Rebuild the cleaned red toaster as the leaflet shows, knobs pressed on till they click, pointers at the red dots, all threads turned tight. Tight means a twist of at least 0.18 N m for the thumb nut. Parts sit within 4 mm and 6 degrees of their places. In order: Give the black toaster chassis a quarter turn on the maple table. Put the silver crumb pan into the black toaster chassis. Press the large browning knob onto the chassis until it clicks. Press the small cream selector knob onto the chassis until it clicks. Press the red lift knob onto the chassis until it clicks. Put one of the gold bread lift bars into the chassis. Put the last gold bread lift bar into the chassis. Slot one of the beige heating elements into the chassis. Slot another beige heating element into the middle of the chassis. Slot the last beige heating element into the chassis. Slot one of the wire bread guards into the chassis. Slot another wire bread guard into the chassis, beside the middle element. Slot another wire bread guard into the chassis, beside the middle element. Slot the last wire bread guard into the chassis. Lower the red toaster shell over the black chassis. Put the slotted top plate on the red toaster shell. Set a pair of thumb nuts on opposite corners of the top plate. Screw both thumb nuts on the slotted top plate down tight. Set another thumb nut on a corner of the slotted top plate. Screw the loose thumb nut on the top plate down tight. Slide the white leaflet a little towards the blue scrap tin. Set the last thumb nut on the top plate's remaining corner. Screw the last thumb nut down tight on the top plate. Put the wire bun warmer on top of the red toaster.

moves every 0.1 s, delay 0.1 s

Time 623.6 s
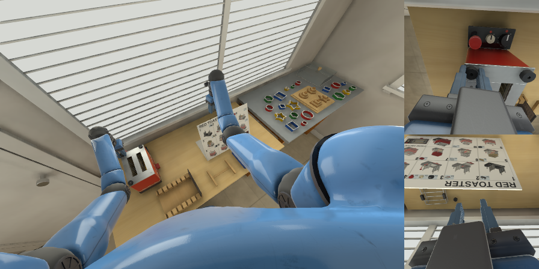C556 R516658405500600500425500433036e532620329 L375691342500600500598500520024e416638274

L501499502500554500500
L501499502500555500500
L501499502500555500500
L501499502500554500500
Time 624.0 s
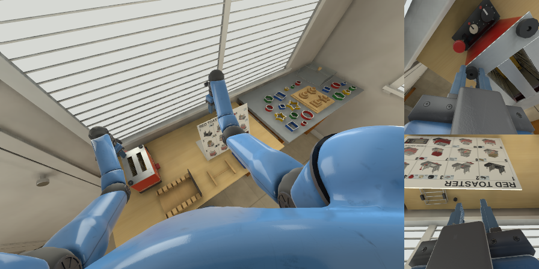C556 R516658405500600500425500433036e532620329 L375691342499600499581500441024e416638274

L502499501500554499500
L502499501500554499500
L502499501500554499500
L502499501500555500500
